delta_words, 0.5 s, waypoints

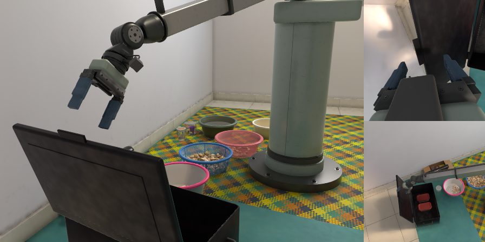R -215 184 713, -35 76 -54, 42 65 64, 94. Camera 766, -1 28 96, 100 3 0

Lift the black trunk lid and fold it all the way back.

R right 24 up 66 away 35
